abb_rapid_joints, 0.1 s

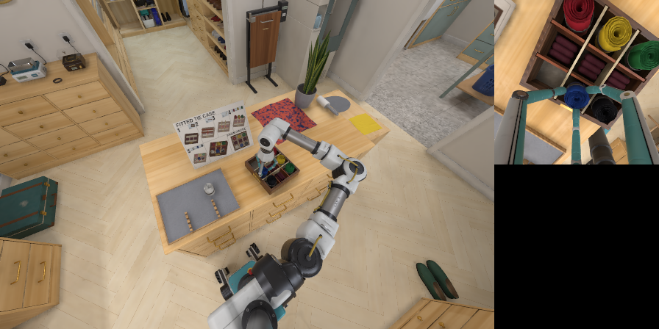R joints 104 78 -90 103 -87 98 23, 467 -392 74, 0 0 -100, -100 -5 0, 45, tips 0 -31 198, 26 13 199, -24 13 199. Torso joints 273. Camera 123 -49 922, 43 -29 -85, -56 -83 0
MoveAbsJ [104.3,77.5,-89.5,103.3,-86.6,98.2,23.4], vmax, fine, tool0;
g_MoveTo 45.2;
Set_thumb [0.0,-30.6,198.4];
Set_index [25.9,13.0,198.8];
Set_middle [-24.4,12.7,198.5];
Set_torso [272.9];

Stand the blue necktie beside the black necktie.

MoveAbsJ [103.9,77.5,-89.6,103.3,-86.7,97.7,23.3], vmax, fine, tool0;
g_MoveTo 31.2;
Set_thumb [0.0,-28.6,197.4];
Set_index [22.9,11.0,197.8];
Set_middle [-21.4,10.7,197.5];
